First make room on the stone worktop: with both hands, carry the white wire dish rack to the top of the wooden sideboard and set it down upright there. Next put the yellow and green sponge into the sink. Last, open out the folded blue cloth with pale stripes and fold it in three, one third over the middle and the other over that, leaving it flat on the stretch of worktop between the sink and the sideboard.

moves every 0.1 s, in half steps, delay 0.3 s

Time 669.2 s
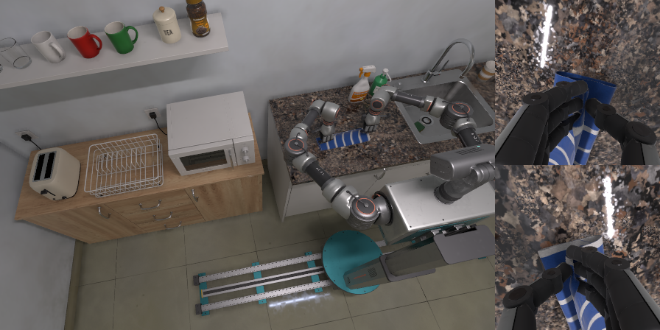C562 R653829477502599490502490401000t500484644i523497645m500502648r477498645e724759443 L590829463502600490461510591001t500518643i523502645m500499646r477501645e539760403

R500500500t500493500i500518500m500514499r500515500 Lt500504502i500480502m500487500r500481501
Rt500493501i500514500m500513499r500518501 Lt500505502i500483501m500486501r500483501
Ri500514501m500512500 Li500489500m500488500r500489500
Lt500502500
hold
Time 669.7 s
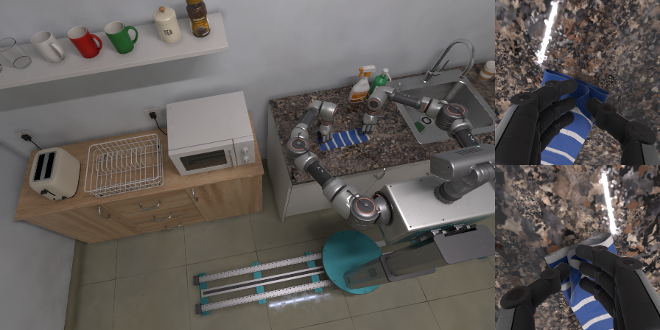C562 R652831479502599490495490401016t500480644i523512646m500514646r477513646e722761443 L589831464502599489455510589016t500521645i523485647m500487646r477484647e540761404

hold
hold
hold
hold
R501506498509500501500 L501506498509500503500
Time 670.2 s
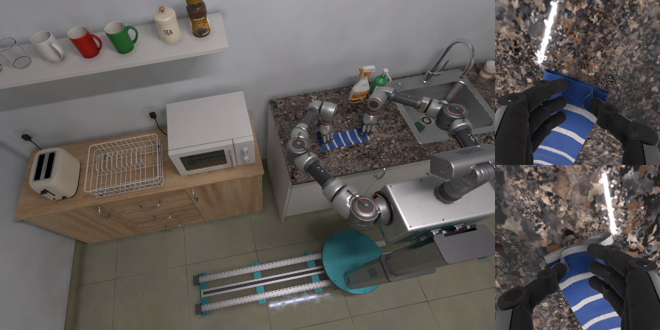C562 R652831479502599490495490401026t500478645i523521647m500521646r477521647e722761443 L589831465502599490455510589026t500522645i523479647m500479646r477479647e540761404

R501510496518500505500 L503510495520500504500
R502510493523500506500 L502510493522498504500
R501508498520500504500 L499508496520498504500
R501506518511500503500 L490506516511500503500e495494497
R502504539504500501500 L482504537e511496509
R501502550 L479502546500500500500e516498512
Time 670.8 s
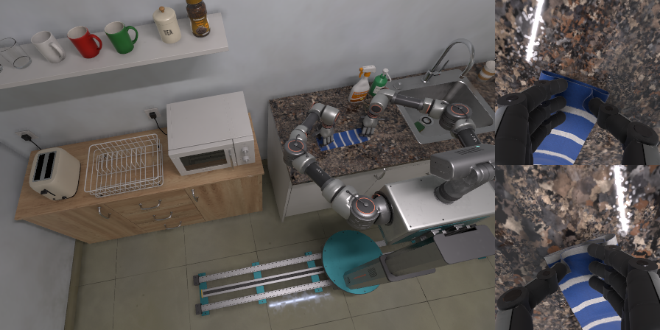C562 R653833478499600503495503400026t500478645i523521647m500521646r477521647e728760443 L590833464499600503454497589026t500523645i523479647m500479646r477479647e535761400

R501500550 L478502544
R499500546 L479500542
R501500544 L482500537
R500506527 L488506522
R500512508 L497510509
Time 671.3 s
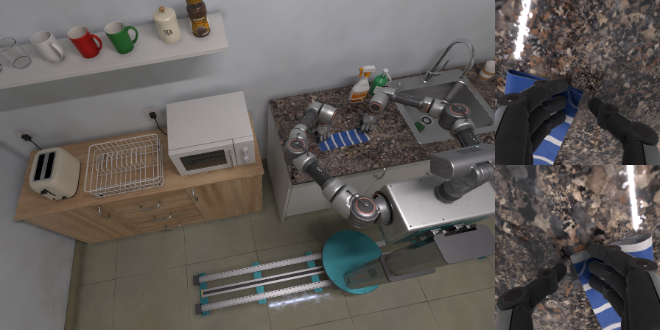C562 R653834489499600506495506400026t500478645i523521647m500521646r477521647e723761443 L585834474499600506454494589026t500523645i523479647m500479646r477479647e540760403

R500508500 L499506502
R499494498 L499494498
R501458498 L499458496
R506424494500498500500t500497500i500503500m500502500r500503500 L497424490500502500500t500503500i500496500m500497500r500497500
R523420472498490499500t500491500i500508500m500508500r500508500 L491420465498510501500t500509500i500491500m500492500r500491500
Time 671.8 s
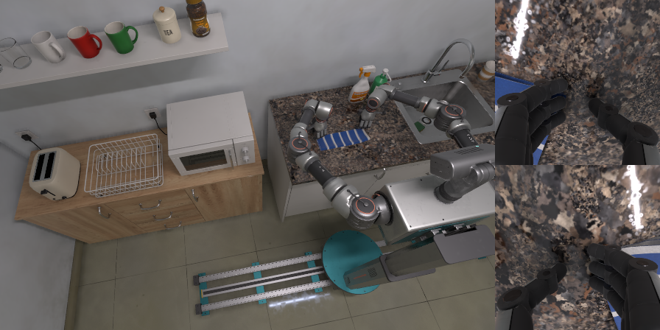C562 R653835494499600507495507400026t500478645i523521647m500521646r477521647e721761443 L583835478499600506454494589026t500523645i523479647m500479646r477479647e541761404

R544432451495482497500t500486500i500513500m500513500r500514500 L483432436496518499500t500514500i500486500m500486500r500486500
R555438439493480498500t500484500i500515500m500515500r500516500 L479440423494522500500t500516500i500485500m500485500r500485500
R555440435493478498500m500511500e578464489 L477442419492522500500
R558444436493476498500i500507500e573464486 L477444417491522499500t500507500
R555450439491478497500 L476448422491522499500
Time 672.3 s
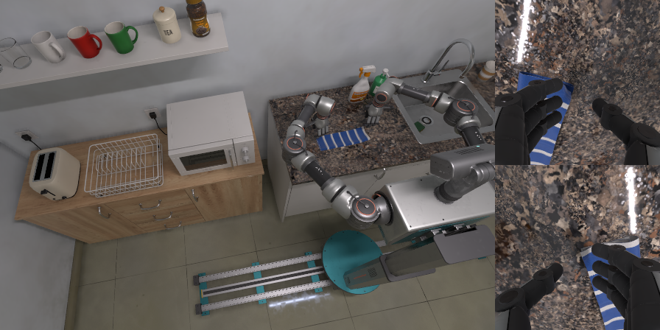C562 R660817487499600505504505400044t500469645i523530647m500530647r477530647e735751443 L580817469499600505463495593045t500532645i523469647m500469646r477469647e530751397

R533468463493486498500 L485468450494514500500
R511490488
hold
R499504504
hold
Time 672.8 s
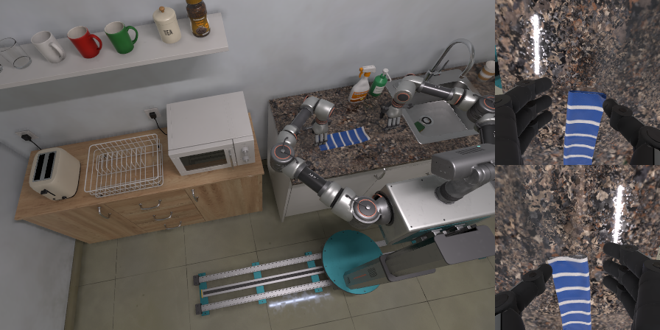C562 R672805472500600501521501402061t500460645i523539647m500539647r477539647e748745440 L574805451500600501479499598062t500540645i523461647m500461646r477461647e520746388

hold
L501498496
R499500498
hold
hold
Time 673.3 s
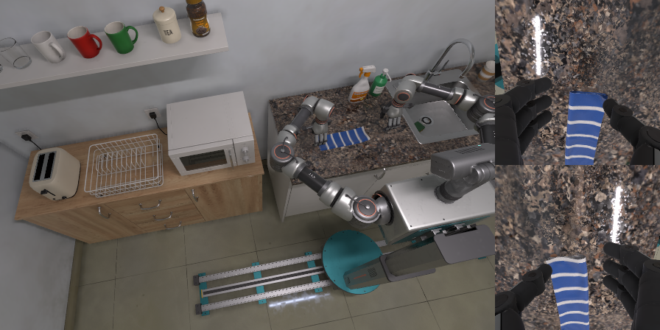C562 R672805472500600500521500402061t500460645i523539647m500539647r477539647e748745440 L574805451500600500479500598062t500540645i523461647m500461646r477461647e521746388

hold
hold
hold
hold
hold
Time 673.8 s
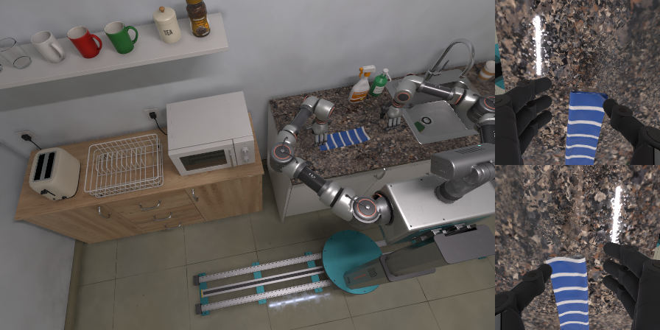C562 R672805472500600500521500402061t500460645i523539647m500539647r477539647e748745440 L574805451500600500479500598062t500540645i523461647m500461646r477461647e521746388

hold
hold
hold
hold
hold
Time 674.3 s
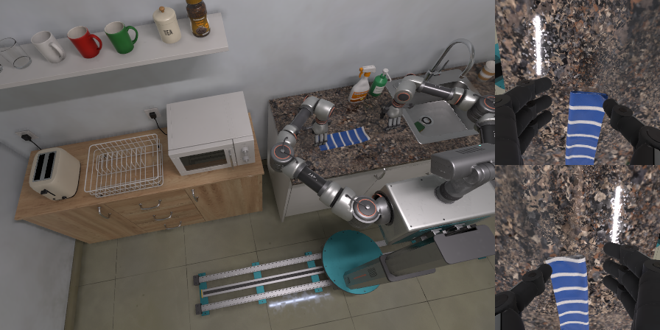C562 R672805472500600500521500402061t500460645i523539647m500539647r477539647e748745440 L574805451500600500479500598062t500540645i523461647m500461646r477461647e521746388

hold
hold
hold
hold
hold
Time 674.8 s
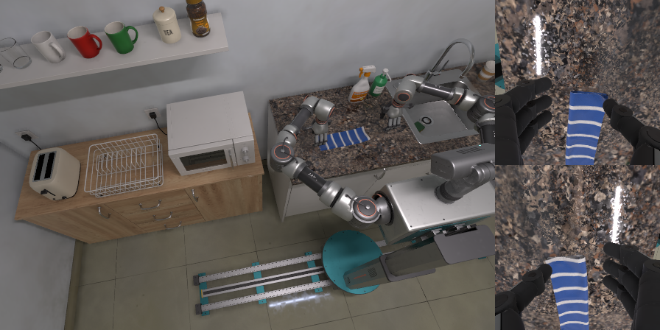C562 R672805472500600500521500402061t500460645i523539647m500539647r477539647e748745440 L574805451500600500479500598062t500540645i523461647m500461646r477461647e521746388

done
